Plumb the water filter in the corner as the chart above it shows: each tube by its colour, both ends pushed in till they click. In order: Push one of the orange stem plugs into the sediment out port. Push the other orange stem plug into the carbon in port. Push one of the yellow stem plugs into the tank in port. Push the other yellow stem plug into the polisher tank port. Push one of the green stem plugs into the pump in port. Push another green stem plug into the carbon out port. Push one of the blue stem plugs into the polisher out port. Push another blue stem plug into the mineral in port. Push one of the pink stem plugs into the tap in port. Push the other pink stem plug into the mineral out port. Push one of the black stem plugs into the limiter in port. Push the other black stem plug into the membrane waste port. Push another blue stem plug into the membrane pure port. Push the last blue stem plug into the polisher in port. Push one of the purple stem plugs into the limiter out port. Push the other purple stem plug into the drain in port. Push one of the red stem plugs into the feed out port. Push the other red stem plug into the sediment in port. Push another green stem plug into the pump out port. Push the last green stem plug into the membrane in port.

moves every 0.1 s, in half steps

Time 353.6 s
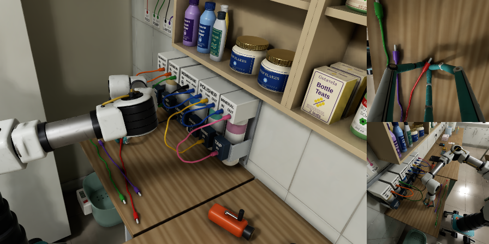C533 R445694503498599516599500510012t500483698i505508696m494508697e472601410

Rt500499499i501500499m499500499
Rt500498499i502501499m498501499
Rt500497500i503501500m497501500
Rm498501500
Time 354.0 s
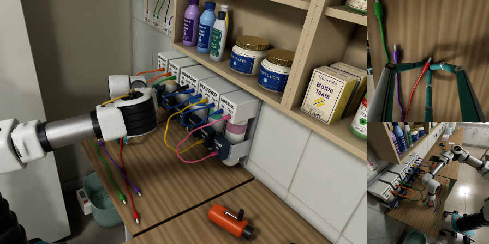C533 R445694503498599516599500510017t500480698i508508696m492509696e472601410

Rt500499501i507502502m494502502
R497496501t500500501i508502502m492502502
R497486501t500499501i508502502m492502502
R496466500m493501502
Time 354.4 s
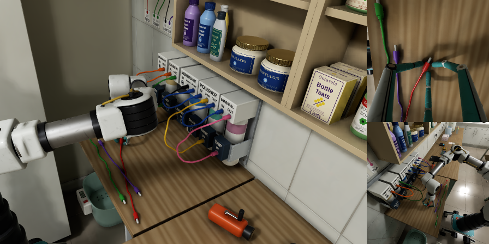C533 R445694504498599516599500510028t500479699i516511698m484511698e472601410

R493454496505496503500t500501500i502500501
R489452491512490507500t500501501m499500501e511490453
R485462487518486513500
R481474485523484516500t500499500i501500500
